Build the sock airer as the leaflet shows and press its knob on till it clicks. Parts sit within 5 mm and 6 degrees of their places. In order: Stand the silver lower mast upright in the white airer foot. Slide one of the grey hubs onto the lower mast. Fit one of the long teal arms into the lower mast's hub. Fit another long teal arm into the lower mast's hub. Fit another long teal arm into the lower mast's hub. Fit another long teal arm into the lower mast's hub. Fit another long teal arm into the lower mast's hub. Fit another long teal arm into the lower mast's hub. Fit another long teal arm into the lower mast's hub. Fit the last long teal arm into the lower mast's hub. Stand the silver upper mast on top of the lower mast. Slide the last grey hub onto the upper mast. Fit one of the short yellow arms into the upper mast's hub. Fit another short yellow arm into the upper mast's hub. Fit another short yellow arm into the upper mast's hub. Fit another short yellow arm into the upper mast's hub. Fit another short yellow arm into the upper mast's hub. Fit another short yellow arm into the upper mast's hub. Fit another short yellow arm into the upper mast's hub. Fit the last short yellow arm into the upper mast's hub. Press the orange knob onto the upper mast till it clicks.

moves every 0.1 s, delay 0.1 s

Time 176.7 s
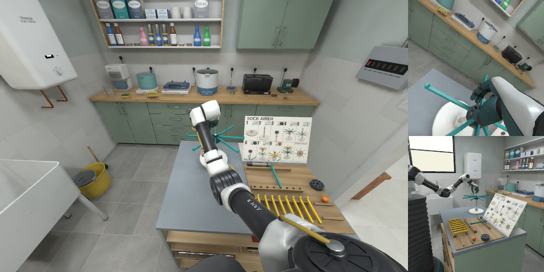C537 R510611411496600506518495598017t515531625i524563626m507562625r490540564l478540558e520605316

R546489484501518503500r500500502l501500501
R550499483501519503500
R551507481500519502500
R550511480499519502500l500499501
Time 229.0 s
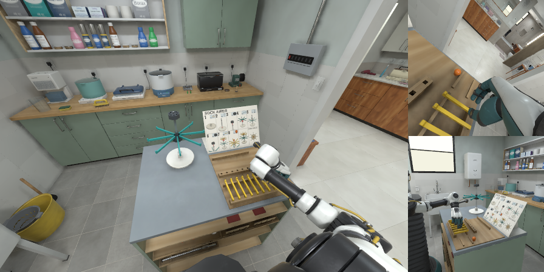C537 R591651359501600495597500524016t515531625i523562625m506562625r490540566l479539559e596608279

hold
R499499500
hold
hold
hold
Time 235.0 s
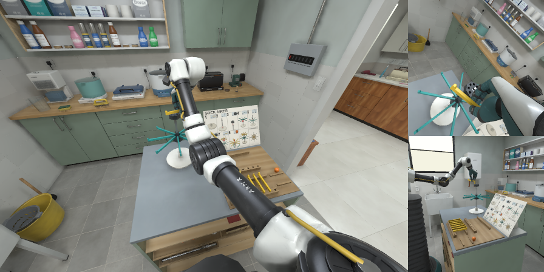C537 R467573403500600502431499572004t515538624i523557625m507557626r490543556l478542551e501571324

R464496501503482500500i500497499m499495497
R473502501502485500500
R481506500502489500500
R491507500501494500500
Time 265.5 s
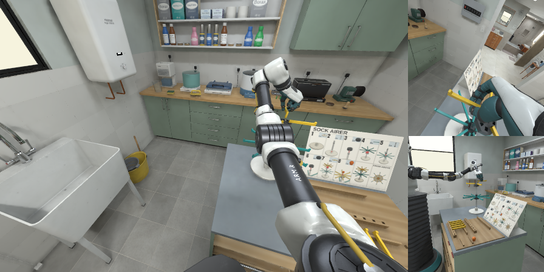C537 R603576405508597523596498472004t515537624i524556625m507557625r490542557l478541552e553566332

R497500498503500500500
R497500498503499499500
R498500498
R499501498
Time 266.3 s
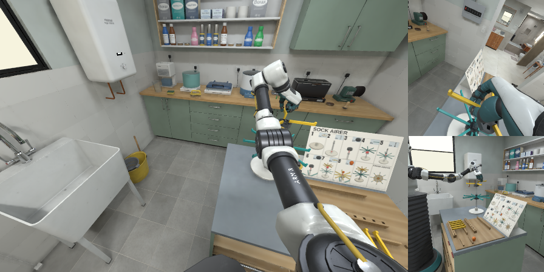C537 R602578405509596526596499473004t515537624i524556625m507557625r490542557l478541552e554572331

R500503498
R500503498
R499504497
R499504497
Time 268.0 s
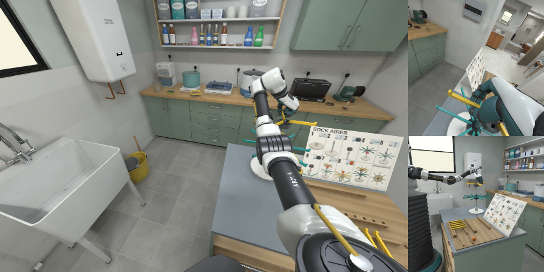C537 R602584405509596526596499473010t515535625i524559625m507560625r490542557l478541552e555576330

R499492498t500497500i500502500l500499503
R499486498
R500480499502497500500r500500502l501498503
R501478500504492500500r500500502l501499503
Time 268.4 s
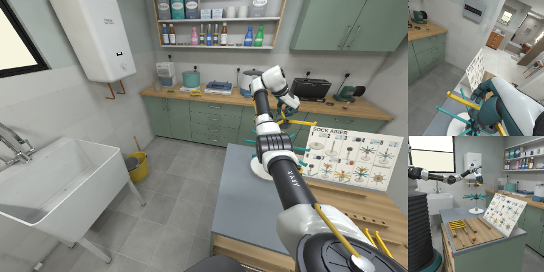C537 R602582405509596526596499473016t515531625i524562626m507563625r490541561l478540555e554574330

R503480502508486499500l501499503
R505484504510481498500r500500502
R505488506511478497500r500500502l500500502
R503491506511478497500r500500502
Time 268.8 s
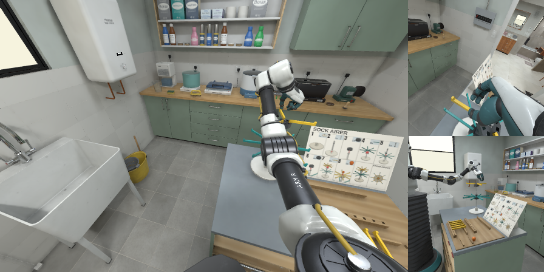C537 R604574407504593537600499492016t515531625i524562626m507563625r490541563l479539558e560578328

R501493505509480497500
R499494504507483498500r500499501
R498495502506486498500
R498496501505490498500
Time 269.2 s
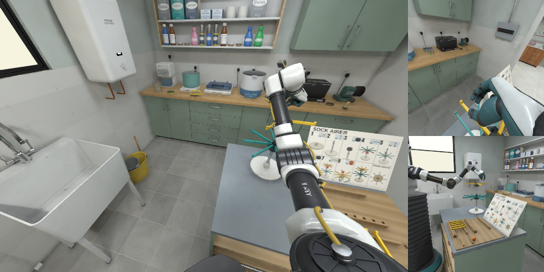C537 R604571411495587549597493523016t515531625i524562626m507563625r490540566l478539559e575585319

R499496500503493499500
R499497500502496500500
hold
hold
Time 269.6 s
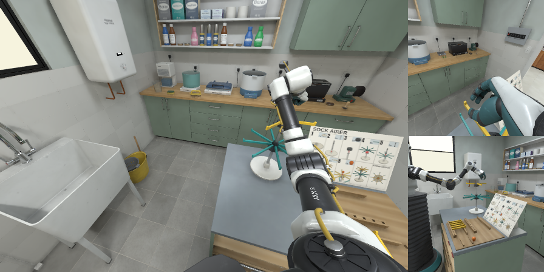C537 R604571412491585552594490531016t515531625i524562626m507563625r490540566l478539559e579585317

hold
hold
R500498498
B500500494
B501501482
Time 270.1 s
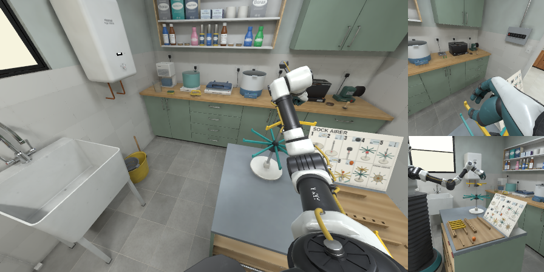C537 R604571412491585553595490531016t515531625i524562626m507563625r490540566l478539559e579585317

B501502469
B502503458
B502503448
B502503439
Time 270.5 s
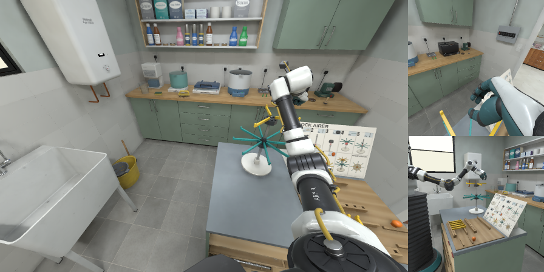C537 R604571412491585553595490531016t515531625i524562626m507563625r490540566l478539559e577585318

B503503431
B503504426
B503504423
R498497498 B503504424
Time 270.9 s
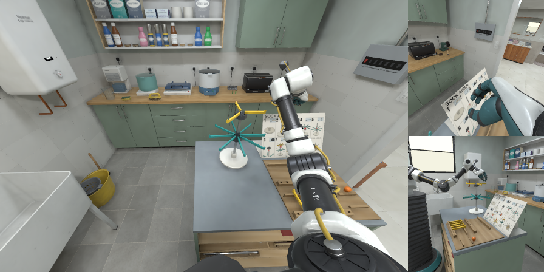C537 R604571412491585552595490531016t515531625i524562626m507563625r490540566l478539559e576585319

B503504424
B503504428
B503503435
B502503443
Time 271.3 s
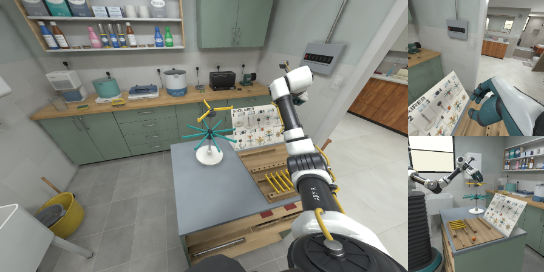C537 R604570412491585553595490531016t515531625i524562626m507563625r490540566l478539560e577585319

B501503451
B501502463
B501501475
B501500488
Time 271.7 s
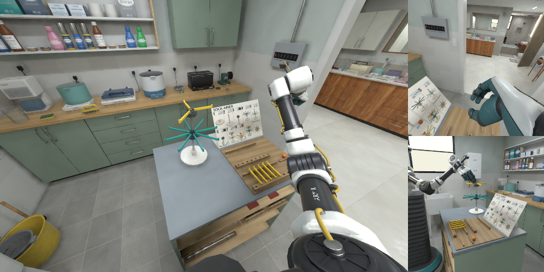C537 R604570412491585553595490531016t515531625i524562626m507563625r490540566l478539560e578585318

hold
hold
hold
hold
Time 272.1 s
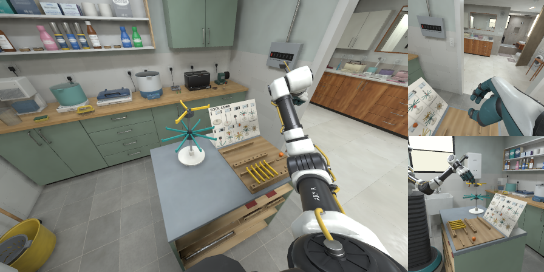C537 R604571412491585553595490531016t515531625i524562626m507563625r490540566l478539560e579585317

hold
hold
hold
R499504497499500500500
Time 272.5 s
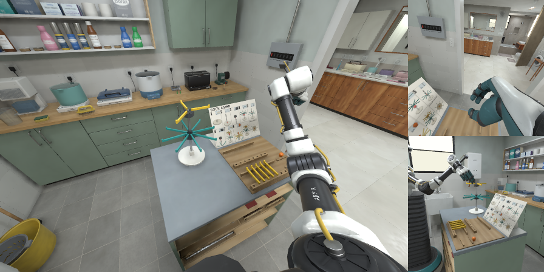C537 R604570412491585553595490531016t515531625i524562626m507563625r490540566l478539559e579585317

R499511496497500499500
R499520494495500498500
R498526492493500498500
R498535489491500498500
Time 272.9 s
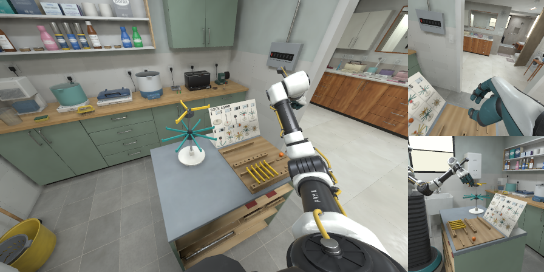C537 R604579410493588546594491532016t515531625i524562626m507563625r490540566l478539560e580588314

R498541487489500497500
R498545485488499497500
R497545485489499498500
R498544484489499498500
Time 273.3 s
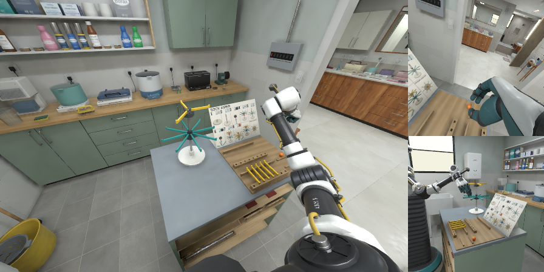C537 R603599404496595532594493534016t515531625i524562626m507563625r490540566l478539559e583595309

R498546482489499497500
R498545481490499497500
R498544480490499498500
R499543479490499498500
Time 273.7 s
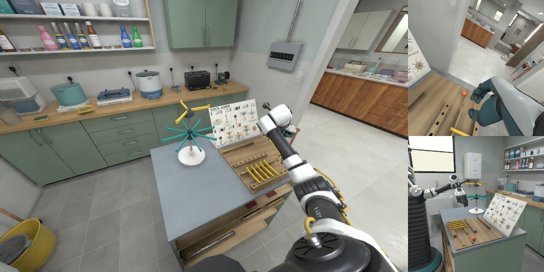C537 R603617397499598518593494536016t515531625i524562626m507563625r490540566l478539560e585600304

R499544478490499498500
R499543478491499499500
R499541478492499499500
R500536480492498499500
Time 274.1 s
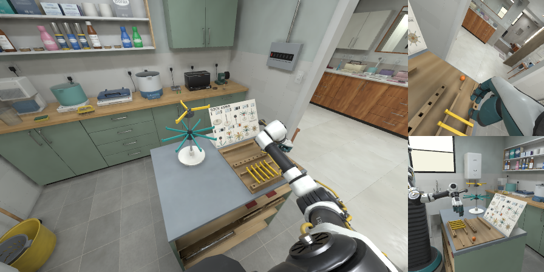C537 R602636388501600505592497538016t515531625i524562626m507563625r490540566l478539560e586605297

R500530483493498499500
R499523488496499499500
R499519492498500500500
R499512496499500500500
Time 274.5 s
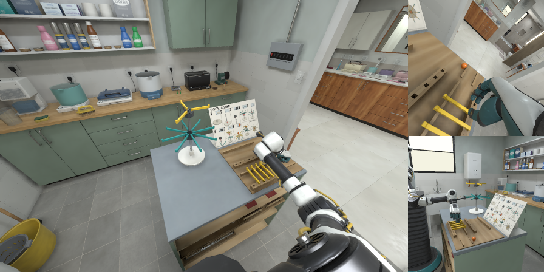C537 R602649382502600496592500540016t515531625i524562626m507563625r490540566l478539560e586610292

R499507498
hold
hold
hold
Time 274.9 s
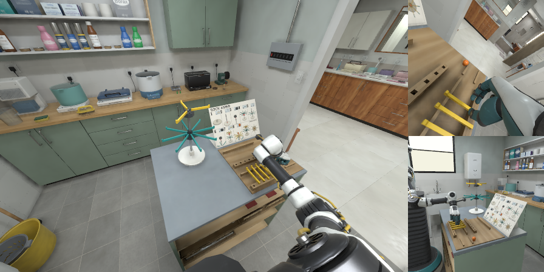C537 R602652381502600496592500540016t515531625i524562626m507563625r490540566l478539559e585611292

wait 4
R500498500
hold
hold
hold
R500504499
